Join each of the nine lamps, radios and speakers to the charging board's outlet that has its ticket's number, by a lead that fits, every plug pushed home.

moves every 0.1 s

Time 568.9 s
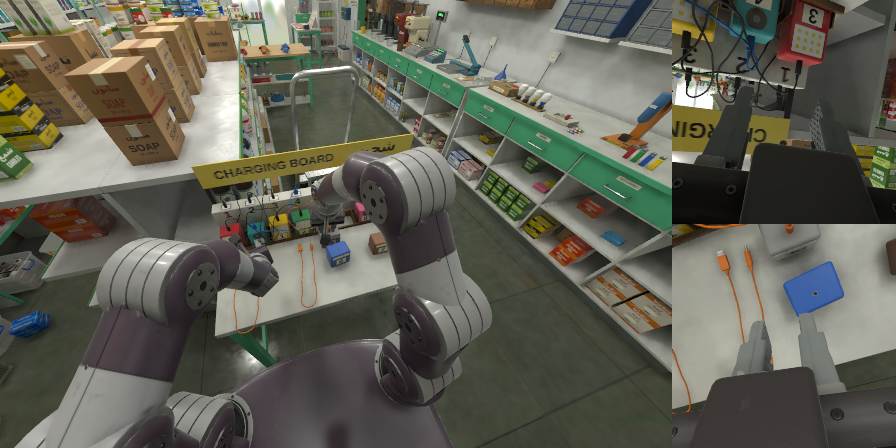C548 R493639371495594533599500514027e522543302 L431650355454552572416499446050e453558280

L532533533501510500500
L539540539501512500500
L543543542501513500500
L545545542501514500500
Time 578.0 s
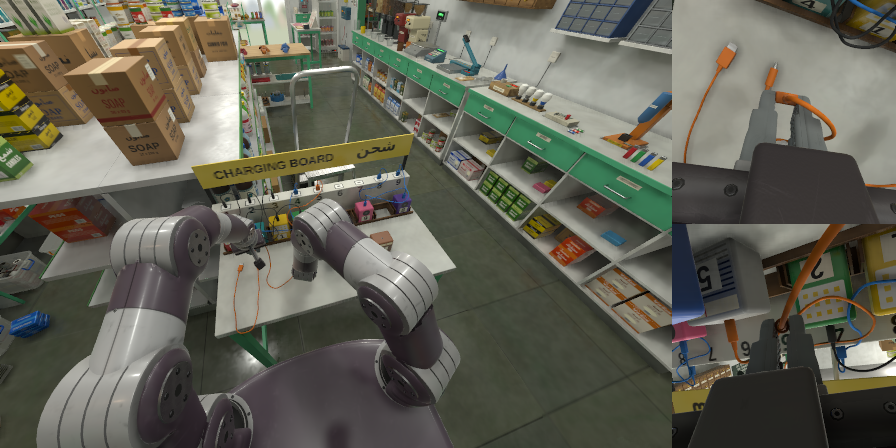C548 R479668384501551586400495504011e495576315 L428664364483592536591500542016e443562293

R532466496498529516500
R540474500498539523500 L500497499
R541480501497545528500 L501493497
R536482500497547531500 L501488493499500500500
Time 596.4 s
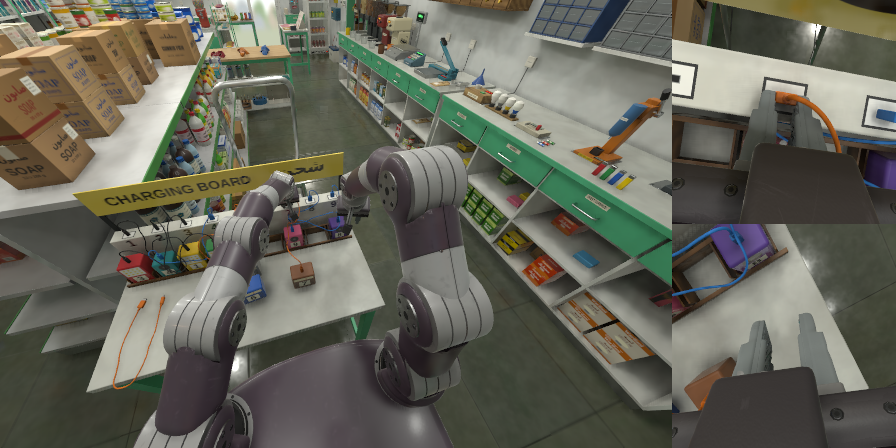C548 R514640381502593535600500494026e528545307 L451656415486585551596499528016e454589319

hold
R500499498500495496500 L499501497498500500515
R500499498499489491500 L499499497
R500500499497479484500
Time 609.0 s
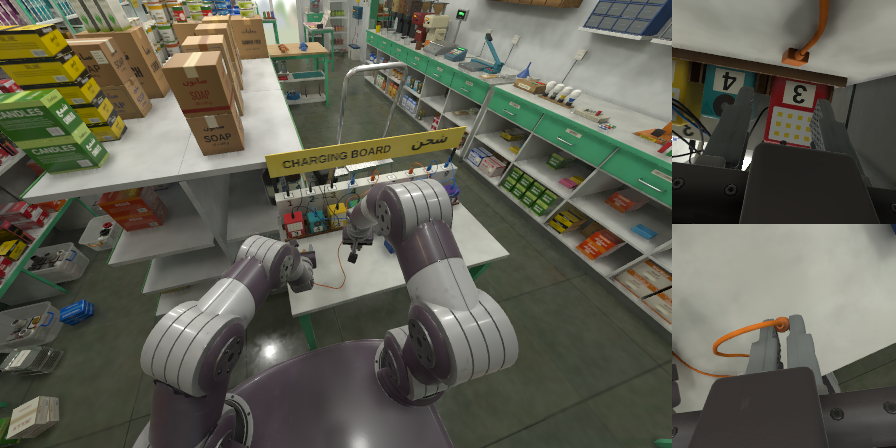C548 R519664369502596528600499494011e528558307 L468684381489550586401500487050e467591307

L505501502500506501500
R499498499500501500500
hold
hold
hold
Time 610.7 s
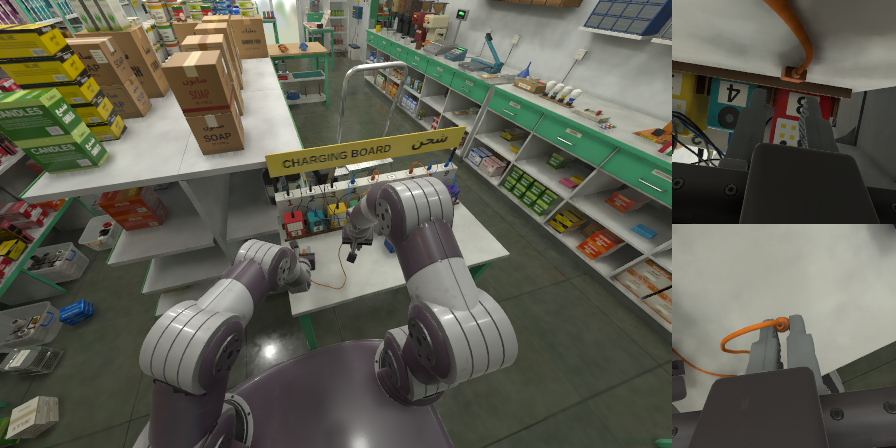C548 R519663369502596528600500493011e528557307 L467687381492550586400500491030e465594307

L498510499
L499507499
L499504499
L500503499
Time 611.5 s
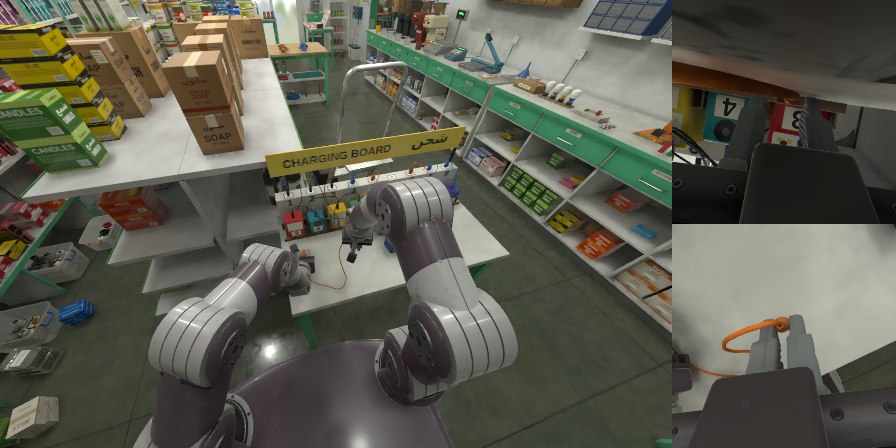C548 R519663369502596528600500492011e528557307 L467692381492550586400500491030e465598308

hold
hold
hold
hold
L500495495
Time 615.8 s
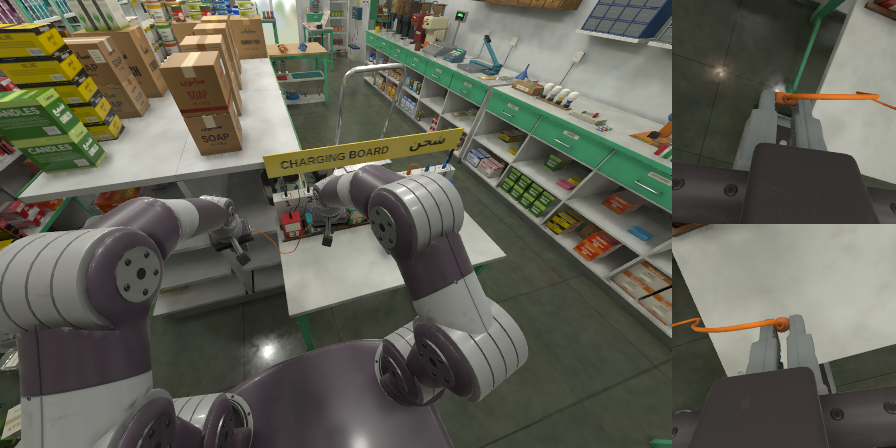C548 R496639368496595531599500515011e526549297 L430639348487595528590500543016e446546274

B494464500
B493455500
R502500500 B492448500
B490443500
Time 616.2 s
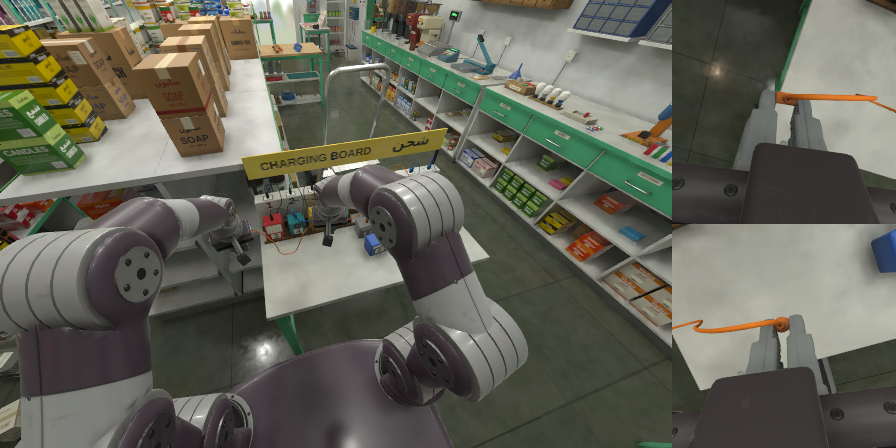C548 R495639368495595531599500515011e525549298 L430639348486595528590500543016e445546274

B489438500
B489435500
B489432500
B489432500
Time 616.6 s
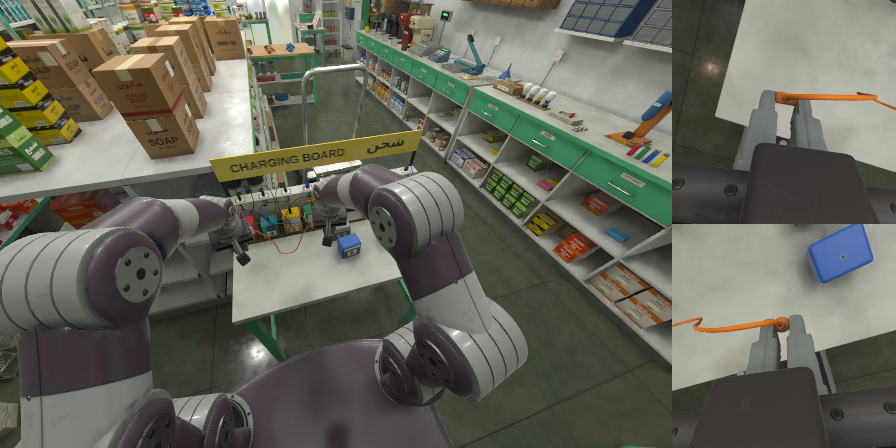C548 R495639368495595531599500515011e521549297 L429639348486595528590501543016e440546274

B489432500
B489434500
B490437500
B491441500
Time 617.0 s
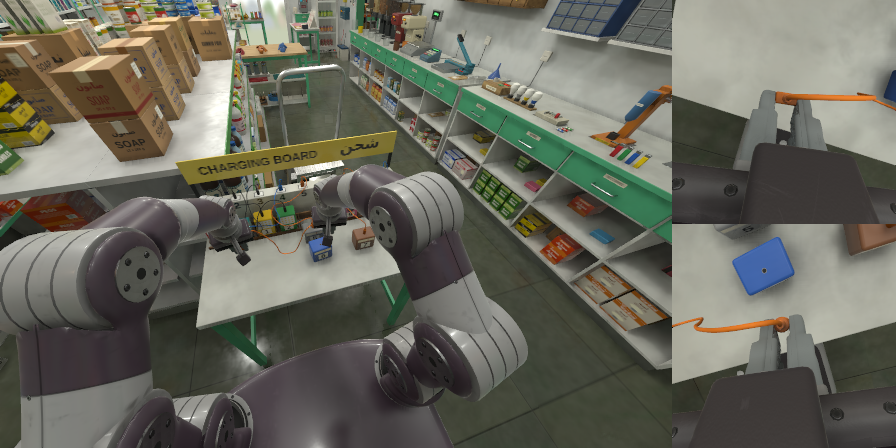C548 R495639368495595531599500515011e524549297 L429639348486595528590501543016e444546274

B491447500
B492454500
B494462500
B495470500
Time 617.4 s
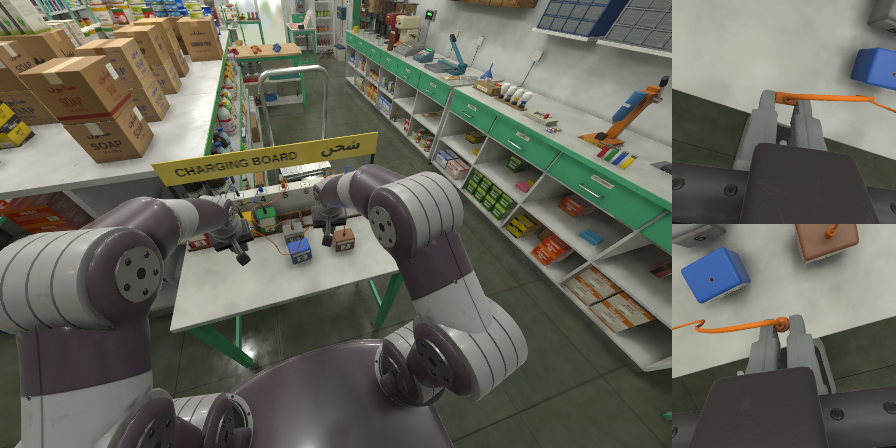C548 R494639368495595531599501515011e522549297 L429639348486595528590501543016e441546274

B496479500
B498489500
hold
hold
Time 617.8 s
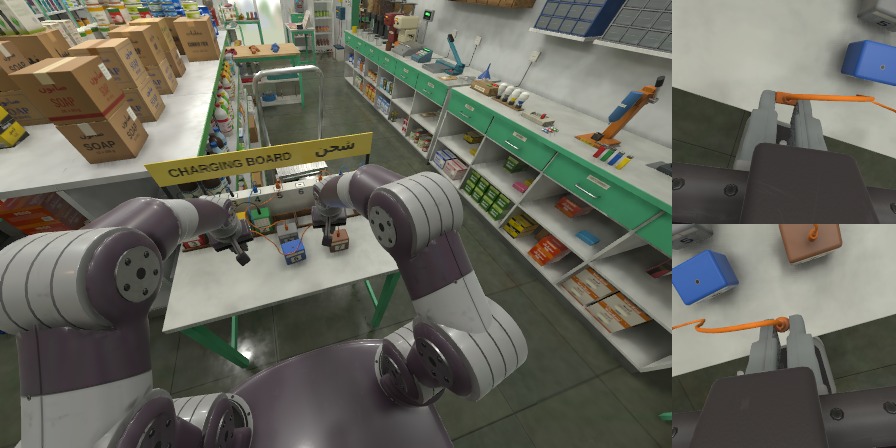C548 R494639368495595531599501515011e523549297 L429639348486595528590501543016e443546274

hold
hold
R502499499500500500500 L502499499
hold
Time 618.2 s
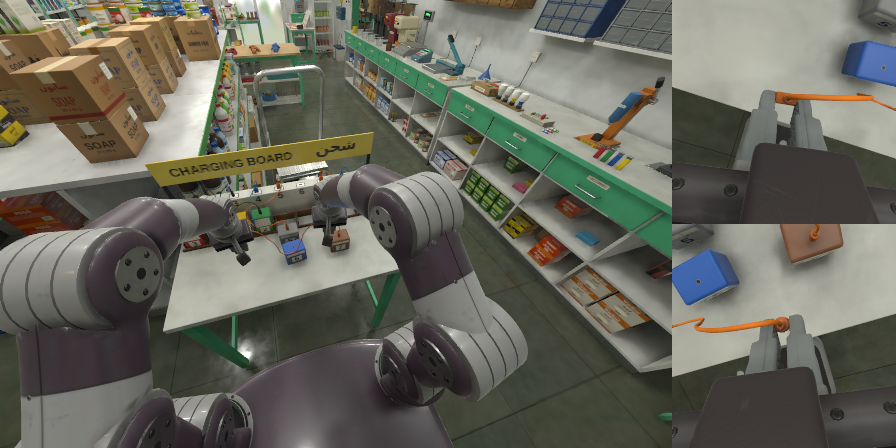C548 R495639368495595531599500515011e524549297 L429639348486595528590501543016e444546274

hold
hold
hold
hold
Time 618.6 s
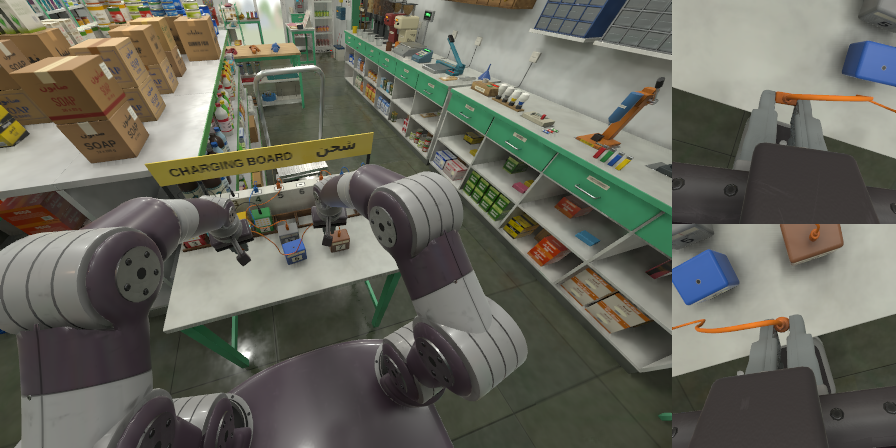C548 R495639368495595531599500515011e524549298 L429639348486595528590501543016e444546274

R485499496503498501500 L486500504501497501500
R467499494507496501500 L471501509503494501500
R448501498510494502500 L465502511503492501500
R435506505512492503500 L466502510503492501500
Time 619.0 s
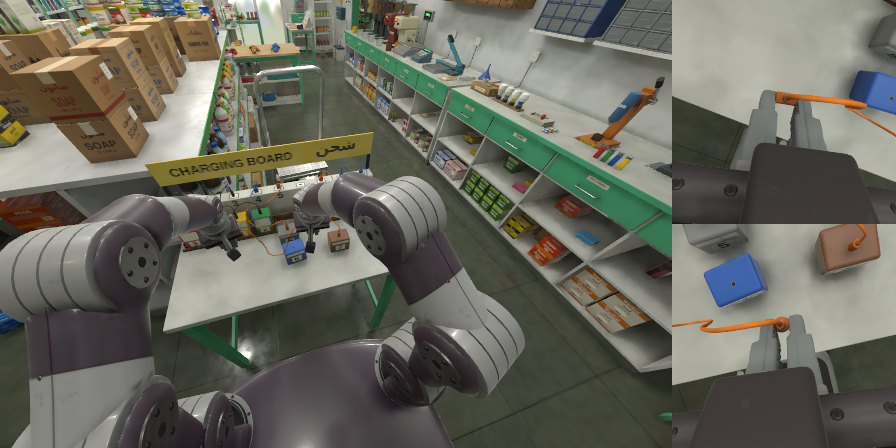C548 R478640368492591540598499521011e520550297 L418640352483594529586500551016e441548278

R438524513511492503500 L479502506502495501500
R451541517509494503500 L493500502
R472551515506496503500
R490551510
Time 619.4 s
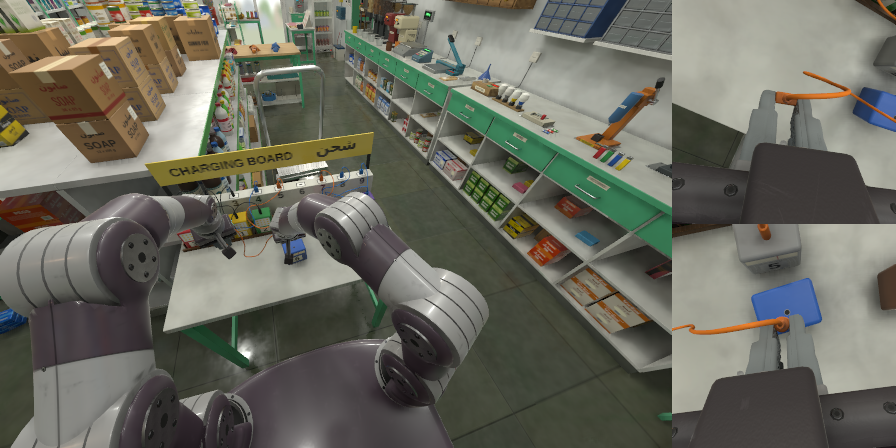C548 R461658374487586549596499528011e507563304 L415640353481593530585500553016e440549279

R499539505
R501522501
R502509499
R502503499
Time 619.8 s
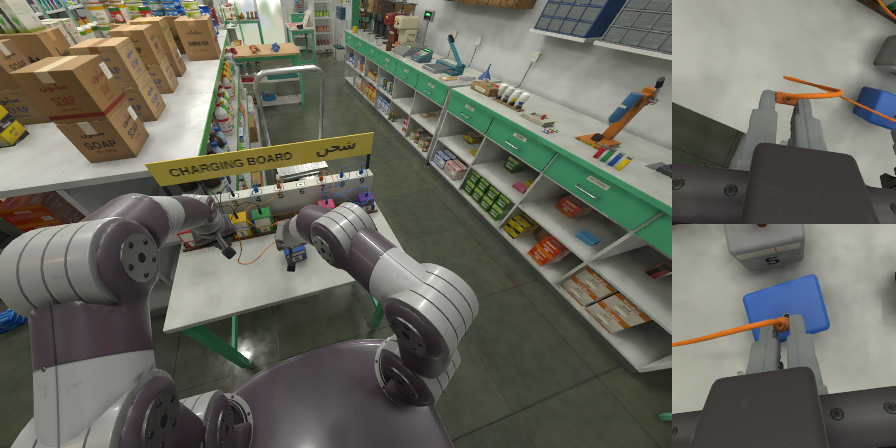C548 R461667375486586549596500528011e504572308 L415640353481593530585500553016e439549279

hold
hold
hold
hold
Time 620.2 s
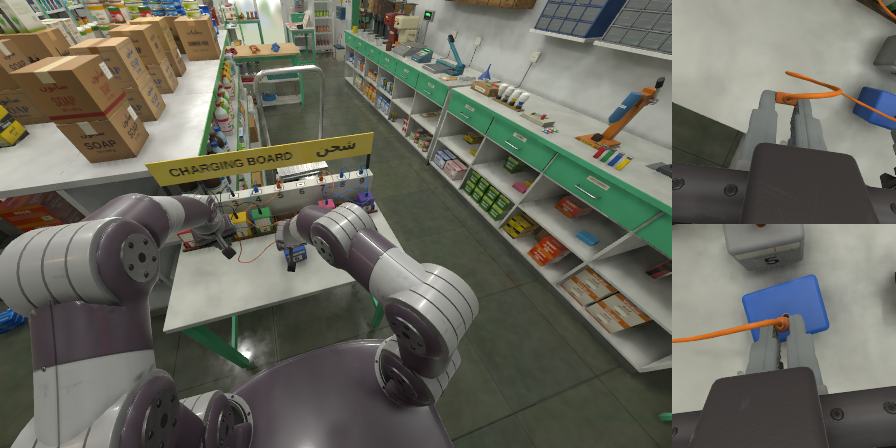C548 R461667375486586549596500528011e504572308 L415640353481593530585500553016e439549279

R500500500
R500502501
R500504501
R501504501
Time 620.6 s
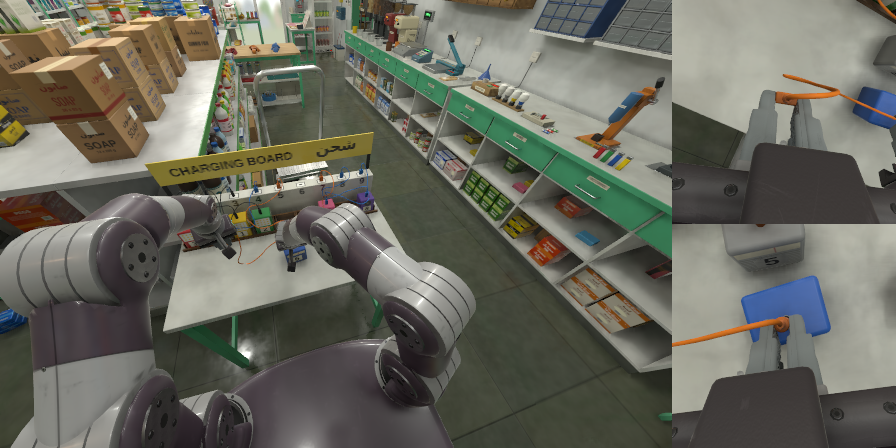C548 R461668376486586549596500528011e504573308 L415640353481593530585500553016e439549279

R501504501
R500504501
R500504501
R500504500
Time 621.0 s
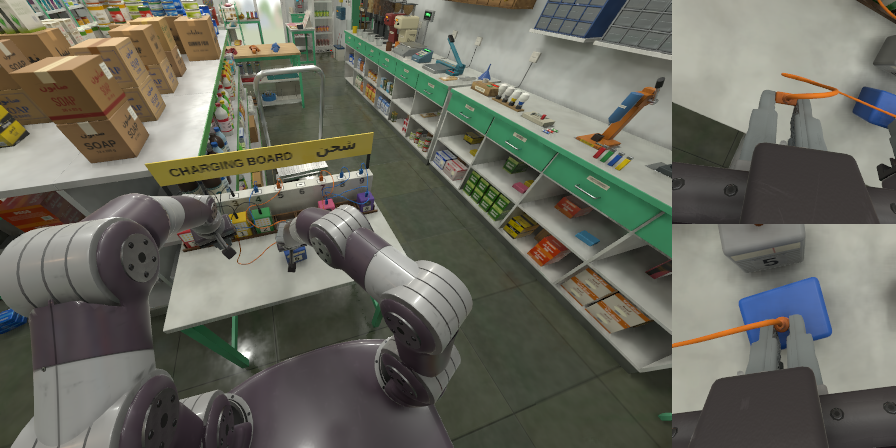C548 R460670377486586549596500528011e503575309 L415640353481593530585500553016e439549279

R501504500
R501504499
R501505499
R501505499
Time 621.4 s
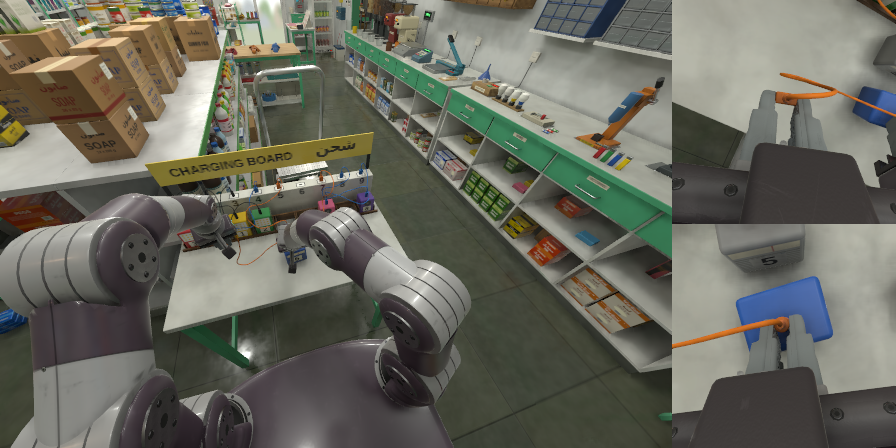C548 R460672377486586550596500528011e503576310 L415640354481593530585500553016e439549279

R501506499
R501507499
R501508499
R501509499
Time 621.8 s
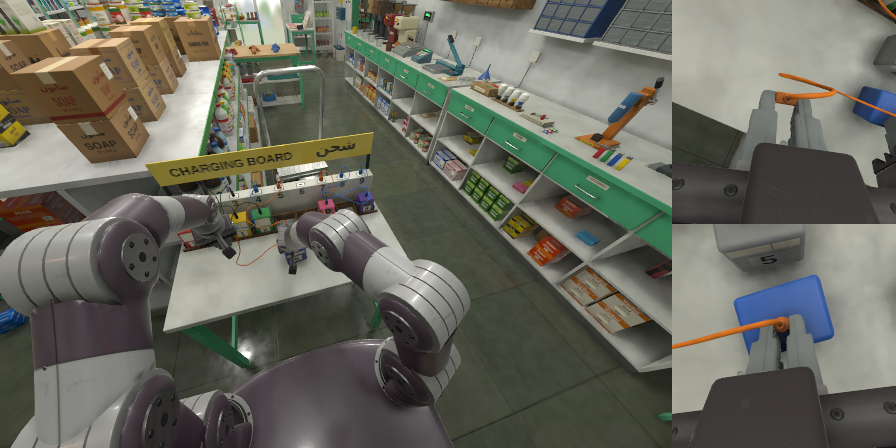C548 R460674378485585550596500528011e503578310 L415640354481593530585500553016e439549279

R501508499
hold
R501506498 L500500500
R501504498
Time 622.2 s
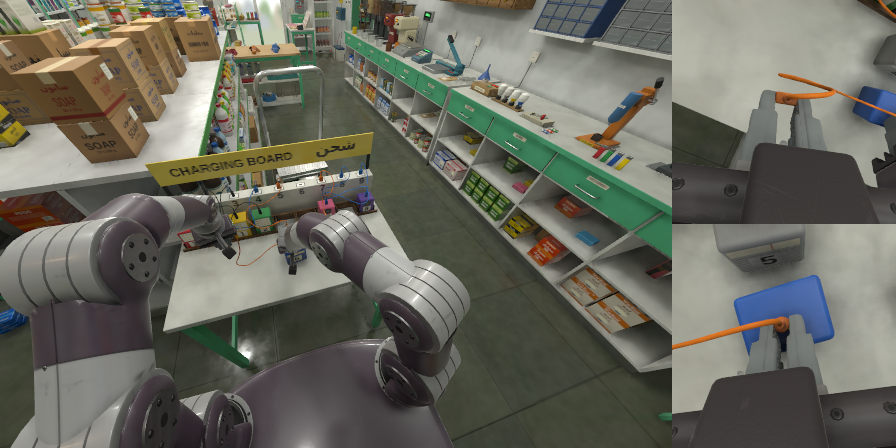C548 R460674378485585550596500528011e503578310 L414640354481593530585500553016e439549280

hold
R501503498
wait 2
R501501499499500500515
R501499498
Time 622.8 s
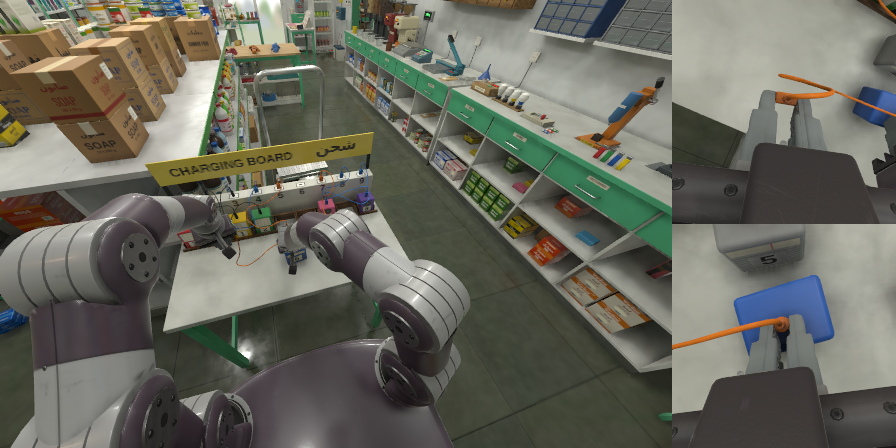C548 R460674377486585550596500528011e503578310 L415640354481593530585500553016e439549279

R501498498
R501495497
R503488491
R507477484499501500500
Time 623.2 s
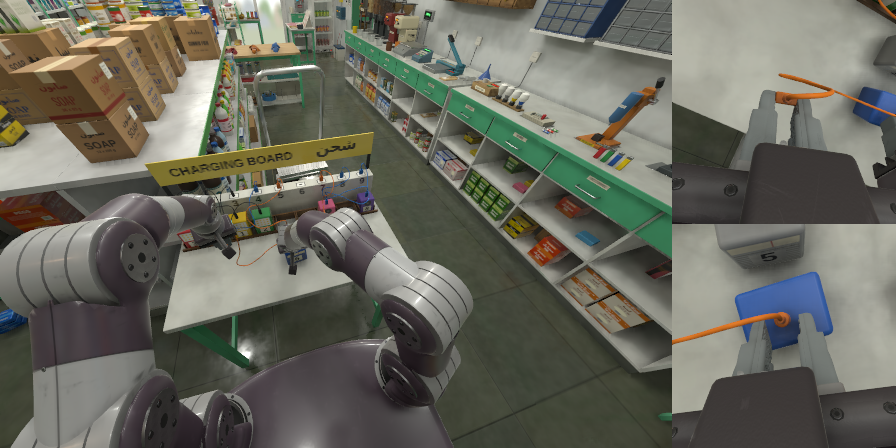C548 R461671375486586549596500528026e504575308 L415640353481594530585500553016e439549279

R520463480497502499500
R535452479494504499500 L503499498
R551448485490506498500 L508498497500501500500
R560451492488507497500 L513498495500503500500
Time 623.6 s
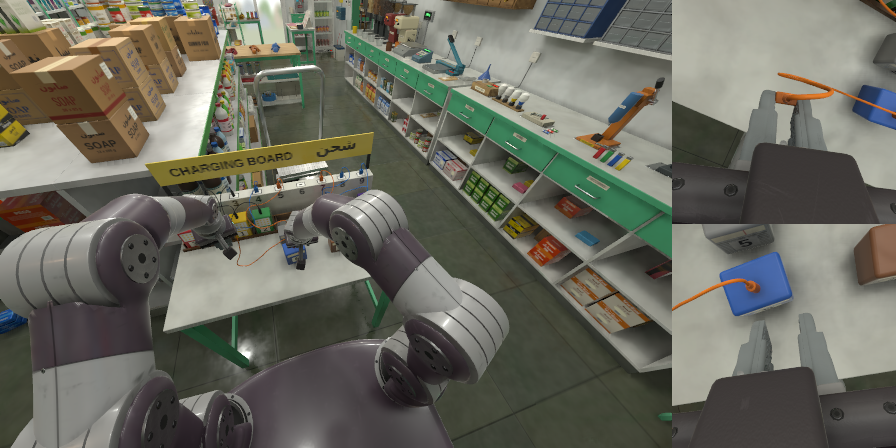C548 R475653368489589543597501523026e514557301 L416640353482594530585500553016e440549279

R557459497487507497500 L516498494499504500500
R547468500489507497500 L519498493498504499500
R528481500493504498500 L520498492498504499500
R511492500497502498500 L519498491498504499500
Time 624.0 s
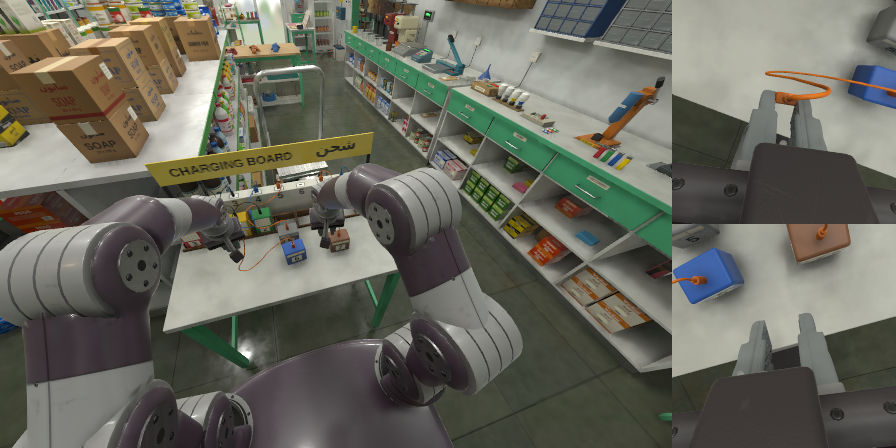C548 R493640368494595532599501515026e524547298 L422639351483594530588500548016e442547276

L516497492499504499500
R501499499 L513498494499503499500
R501499499500500500500 L509499496499502499500
hold
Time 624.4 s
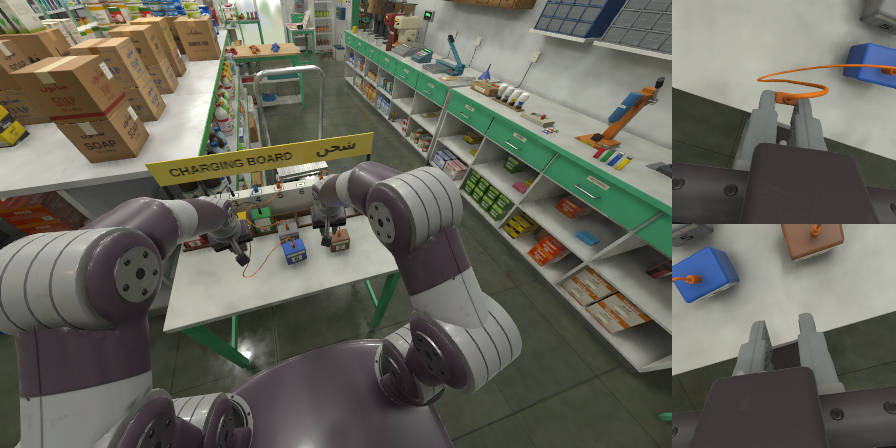C548 R495639368496595530599500514026e524547298 L429639348486595528590500544016e444546274

hold
hold
hold
hold
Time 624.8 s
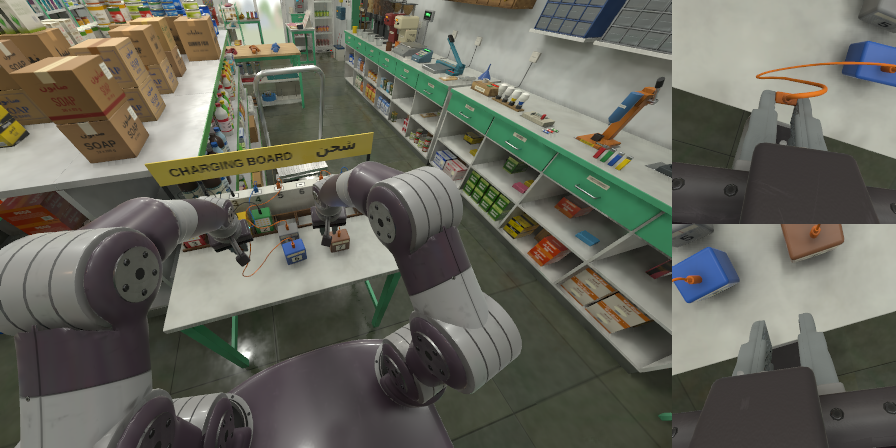C548 R495639368496595530599500514026e524547298 L429639348486595528590500543016e444546274

L501499499 B503497500
B512489500
B524479500
B534471500
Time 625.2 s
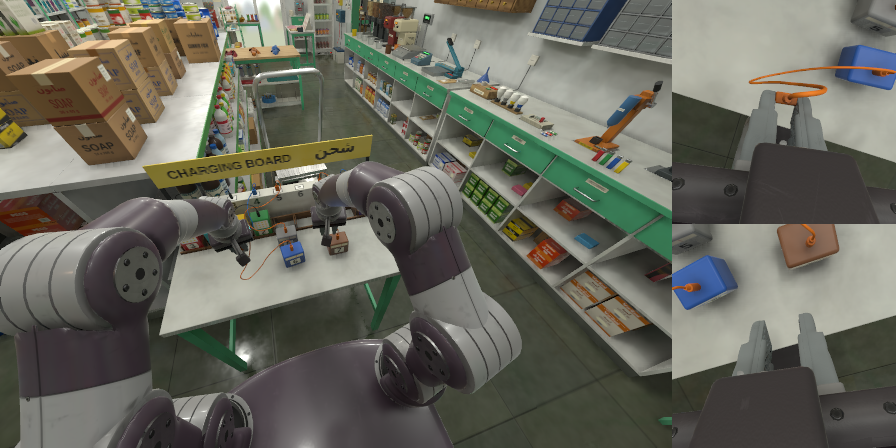C548 R495638369496595531599500514026e525547301 L430638349487595529590499543016e445546277

B540466500
B543463500
B541464500
B535470500
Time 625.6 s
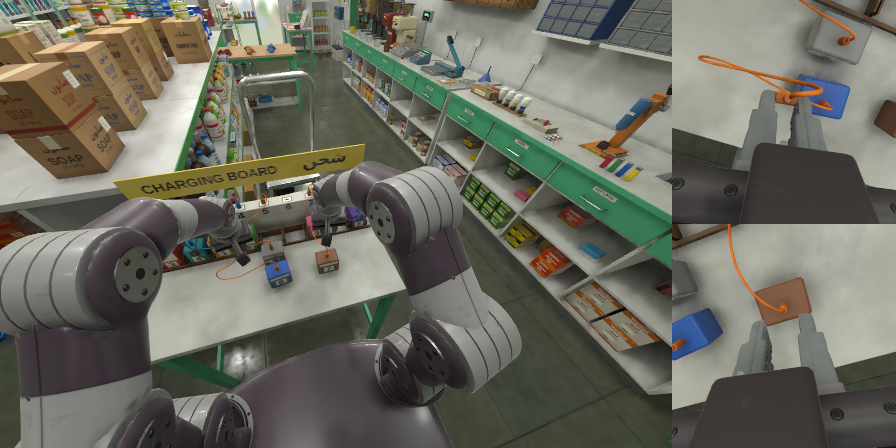C548 R494639367496595529599500514026e524547297 L429639348486595528590500543016e444546273

B526478500
B515487500
hold
hold
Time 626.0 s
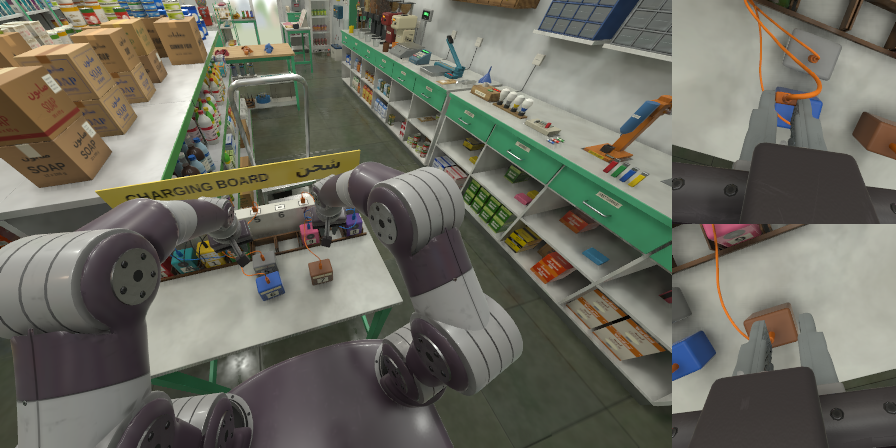C548 R494639367495595529599500514026e523547296 L429639347486595528590500543016e443546271

hold
hold
hold
hold
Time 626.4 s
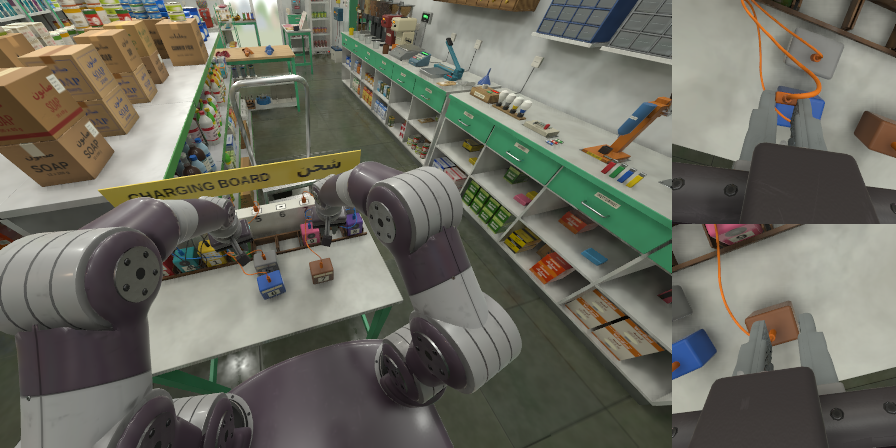C548 R495639368496595530599500514026e524547298 L429639348486595528590500543016e444546274

hold
hold
hold
hold
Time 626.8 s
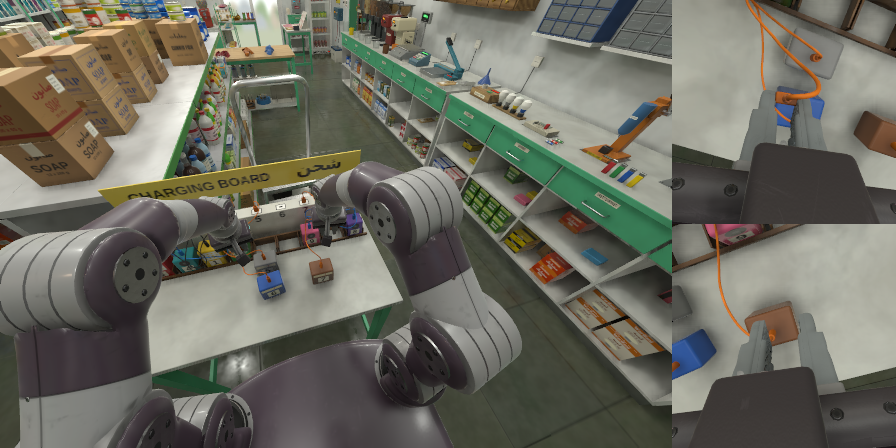C548 R495639368496595530599500514026e524547298 L429639348486595528590500543016e444546274

hold
hold
hold
R513500511502504500500
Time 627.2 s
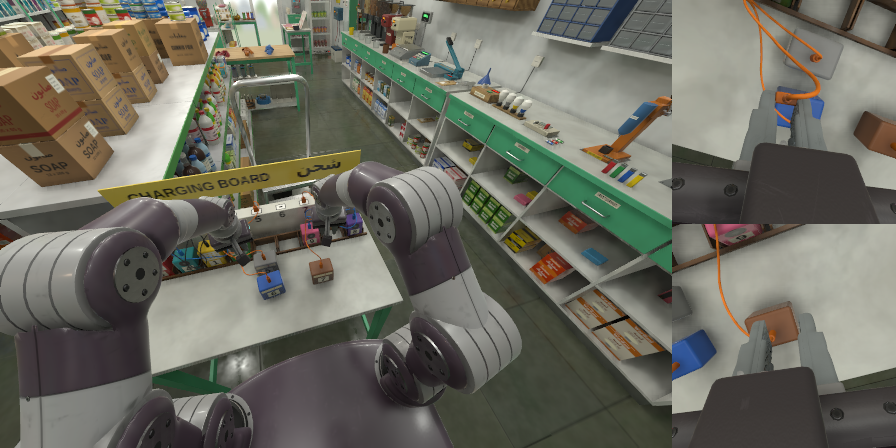C548 R495639368496595530599500514026e524547298 L429639348486595528590500543016e444546274

R526502524503508500500
R532503530503510500500
R530502528503509500500
R519500517503506500500
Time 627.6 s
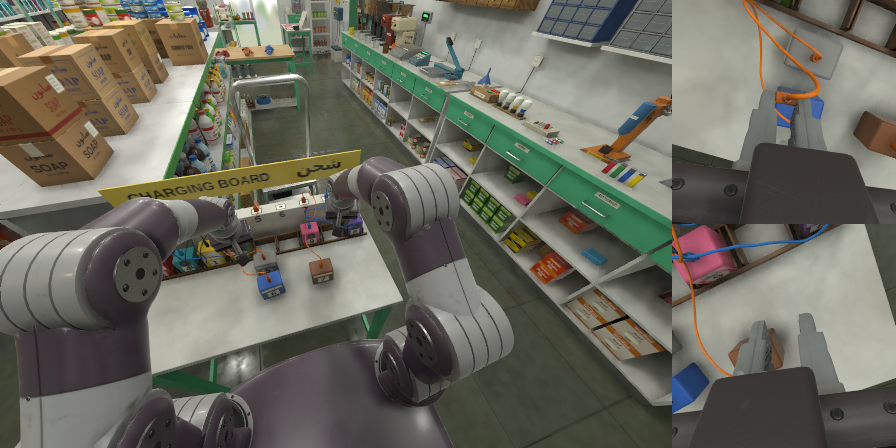C548 R506640379499594533600500502026e526549304 L429639348486595528590500543016e444546274

L502499499
L514498502502502501500
L529498508504503502500
R501500499 L548499518507505502500
